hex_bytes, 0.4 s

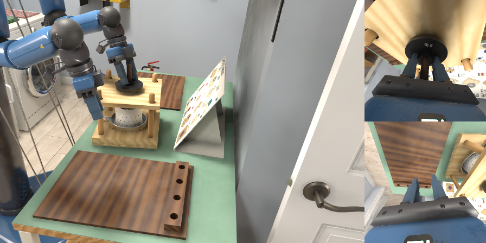R -206 422 722, 25 97 5, -22 0 98, 34. L -157 436 999, 34 91 -25, 58 0 81, 40. Base. Camera 664, 5 51 86, 100 -9 0

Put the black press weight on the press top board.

800800800800800800A3E82B7FA866800800800FFF800800800
